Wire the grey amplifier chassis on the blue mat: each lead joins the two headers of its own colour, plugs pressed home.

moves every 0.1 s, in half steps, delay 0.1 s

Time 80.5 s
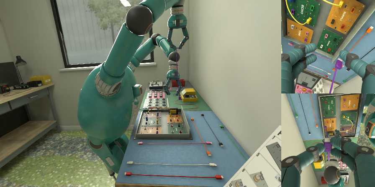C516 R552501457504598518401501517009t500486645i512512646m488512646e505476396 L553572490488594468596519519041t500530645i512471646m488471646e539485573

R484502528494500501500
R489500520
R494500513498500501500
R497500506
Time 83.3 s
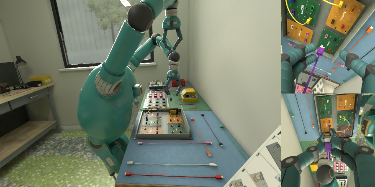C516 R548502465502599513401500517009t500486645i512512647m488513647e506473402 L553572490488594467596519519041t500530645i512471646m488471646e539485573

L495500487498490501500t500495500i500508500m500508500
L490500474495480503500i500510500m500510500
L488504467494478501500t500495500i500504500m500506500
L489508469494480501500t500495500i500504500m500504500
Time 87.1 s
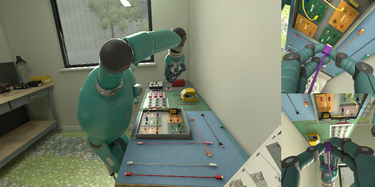C516 R547539452509571570401500513009t500486645i512512647m488512646e487503364 L554550498488594467592523531001t500510645i512487648m488498644e531482584

R511594540558498492500 L506412503506504506500
R511588547554498494500 L505416493505504504500e503490477
R512582553550498495500 L503424485505504502500e508490470
R514580561547500494500e566592504 L501430481504504502500
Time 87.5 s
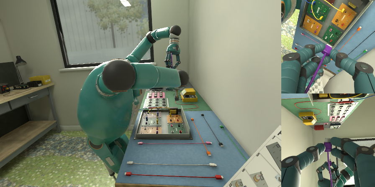C516 R549559462510535593401499511009t500486645i512512647m488512646e488516359 L555530498485594471592524529001t500510645i512487648m488498644e531481582

R514572561543500494500e566608511 L500438479504504502500
R511562556535500494500e553612516 L500446479504502502500
R508550546528500496500 L500456479
R506536535519500496500t500510496 L499460482
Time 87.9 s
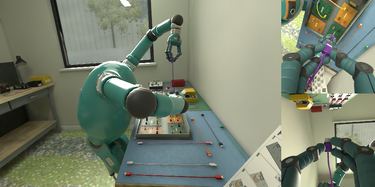C516 R551573475510507599401500510009t500486645i512512647m488512646e501539362 L555517494482595474593525528001t500510645i512487648m488498644e531477574

R504524523511500499500t500505498i500496498m500496498 L500478491501500502500
Rt500499500i500501500m500501500 L500490496
Rt500498500i500502500m500502500
Rt500497500i500503500m500503500
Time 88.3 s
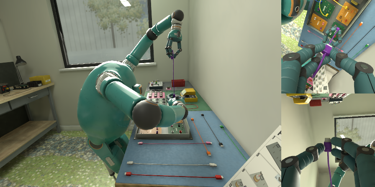C516 R552577479510500599401500510011t500485645i512513647m488513646e505550365 L554513492482595474592526528001t500510645i512487648m488498644e531475570

R498500501t500497500i500504500m500504500
Rt500492500i500509500m500509500 L501502502
Rt500491500i500511500m500511500
Rt500492500
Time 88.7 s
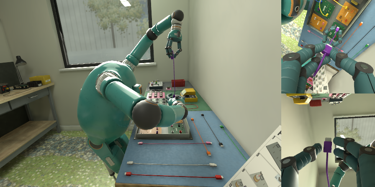C516 R552577479510500599401500510023t500479645i512519647m488519646e505550365 L554513492482595474592526528001t500510645i512487648m488498644e531475570

Ri500505500
hold
R501500497
hold
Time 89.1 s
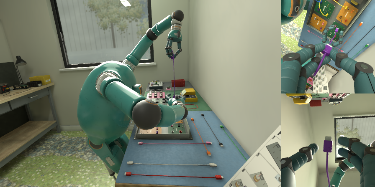C516 R552577479510500599401500510035t500473645i512526647m488526646e505550365 L554513492482595474592526528001t500510645i512487648m488498644e531475571

R500498496494500501500
R500494496487500505500
R501490497479500507500
R498488497471498510500
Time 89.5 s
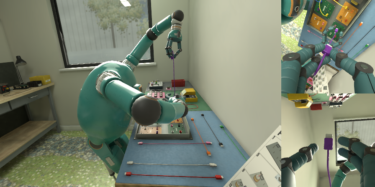C516 R552576478510507599401498510036t500473645i512526647m488526646e505546364 L554513492482595474592526528001t500510645i512487648m488498644e531475571

R499488494464496514500
R500486491457496517500e513394518
R502484492453498518500e513392527
R502484492449498520500e513392534
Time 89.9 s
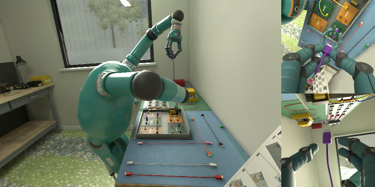C516 R552574476506535593401491510036t500473645i512526647m488526646e507527366 L554513492482595474592526528001t500510645i512487648m488498644e531476571

R501482493449498520500e516404544
R502480492449498520500
R502488492452498520500
R505490493458500519500
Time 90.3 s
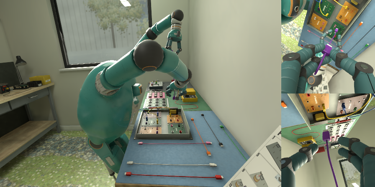C516 R552571473497567574403481514036t500473645i512526647m488526646e510505375 L554513492482595474592526528001t500510645i512487648m488498644e531475571

R503488494467500514500
R501488493474498510500
R500492496482498508500
hold
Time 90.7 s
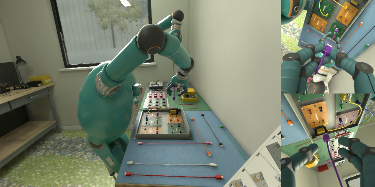C516 R553569471489582557405475518036t500473645i512526647m488526646e513493386 L554513492482595474592526528001t500510645i512487648m488498644e531475571

R500500500
hold
hold
R501506511504508507500t500505500i500495500m500495500
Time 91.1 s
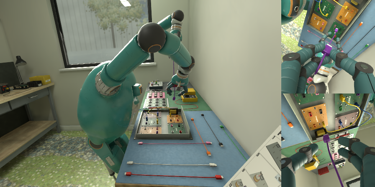C516 R553569471488583555405474519036t500473645i512526647m488526646e514492387 L554513492482595474592526528001t500510645i512487648m488498644e531475571

R506512522509514511500
R508518523510516513500i500495500
R506522519509512511500t500501500i500499500m500499500
R502522515506508506500t500504499i500497499m500497499
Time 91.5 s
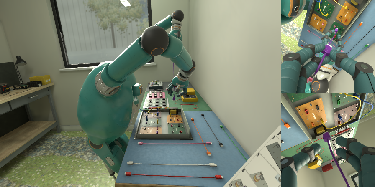C516 R554572475487578561410465526027t500478645i512521647m488522646e516494388 L554513492482595474592526528001t500510645i512487648m488498644e531475571

R499520510t500502500i500498500m500497500
R498516508500500500500t500503499i500497499
R498512505t500507498i500494498m500495499
Rt500501500i500499500m500499500
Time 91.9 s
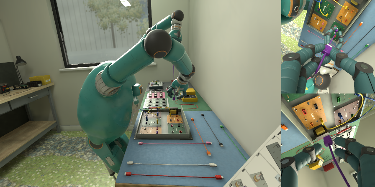C516 R554576477487577562411463527021t500480645i512519646m488519646e519497389 L554513492482595474592526528001t500510645i512487648m488498644e531475571

Rt500504499i500497499m500497499
Rt500500502i500499502m500498501
Rt500502501i500497501m500497501
Rt500502501i500497501m500497501
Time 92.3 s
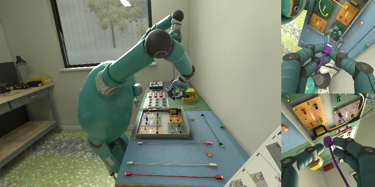C516 R553576477487577562411464527015t500484645i512516646m488516646e520497389 L554513492482595474592526528001t500510645i512487648m488498644e531475571

Rt500504500i500495500m500495500
Rt500504500i500495500m500495500
Rt500504500i500495500m500495500
Rt500499500i500500499m500495500
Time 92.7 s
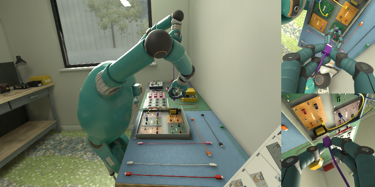C516 R553576477487577562411464527009t500486646i512513647m488512647e520497389 L554513492482595474592526528001t500510645i512487648m488498644e531475571

Ri500500499m500495500
Rm500495500
Rt500506499i500495499m500498499
Rt500510496i500491497m500496497
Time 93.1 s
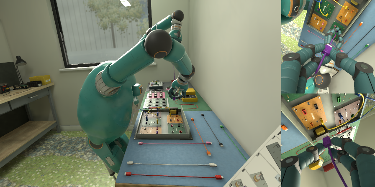C516 R554576477487577562411464527007t500485646i512513647m488506647e520497389 L554513492482595474592526528001t500510645i512487648m488498644e531475571

Rt500514495i500488496m500494496
Rt500511495
Ri500487495
Rt500508496
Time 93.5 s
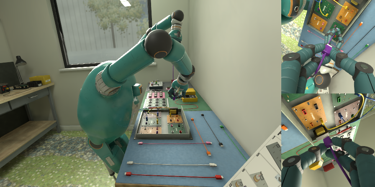C516 R554576477487577562411464527000t500490644i512514647m488501643e520497389 L554513492482595474592526528001t500510645i512487648m488498644e531475571

hold
hold
R485506490497488502500t500516492i500480491m500493497 L492518507501510497500t500481490i500520491m500509495e510518513
R472510479494476501500t500526484i500472485m500485491e499502498 L484540516499518494500t500471482i500528486m500517490e516530528
R465514474491466500500t500528483i500469484m500484491 L479558524498528492500t500470480i500530484m500518489
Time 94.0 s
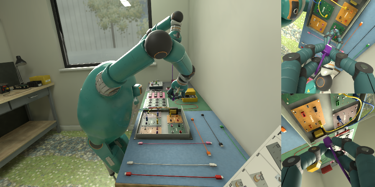C516 R551577476483578560410463522000t500490644i512514647m488499643e520497389 L553516493482595475594524524000t500509645i512486648m488499644e532476572

R461510472491458500500t500528482i500471485 L473564525497536490500i500531484
R455516470487452501500 L468580525494546490500m500513492
R454518468486444499500i500470485 L464590525493556488500
R453516469486440499500t500527482 L462592522490562487500
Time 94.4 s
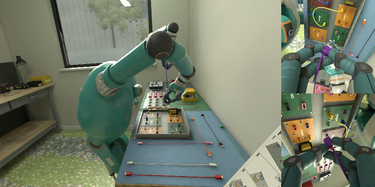C516 R542580469465583545407464495000t500492643i512514647m488496641e521498390 L547532498482596478598517494000t500507643i512486648m488503641e534483580

R452518468485438497500 L463592516489564488500
R452520468484436495500e516486537 L462590510487564489500e515536522
R451524470484436493500 L460590507485564490500e516536516
R454532471486438492500 L460590502483564491500e523542508
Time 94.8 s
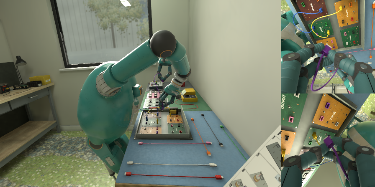C516 R531584461453587515418463456000t500493643i512515648m488496641e524497396 L539552501481596478585505447000t500507643i512486648m488503641e537492587

R457542474488440491500 L460590495483562494500e529546502
R464552477490446490500 L460590490484560495500e534548490
R472556484492454491500 L460588486485556497500e538548481
R481560490494470494500 L465578483486546499500e535544473
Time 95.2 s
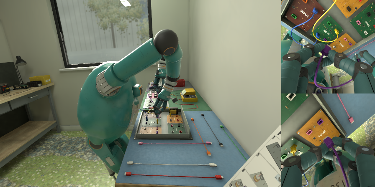C516 R522594455459590488441463428000t500493643i512515648m488496641e529496404 L530572500475594477552493415000t500507643i512486648m488503641e544502587

R491558496496486498500 L471566485488534500500
R496548498 L474554487493526499500
R500530500 L481538488496518500500
R500518500 L490522494498508501500
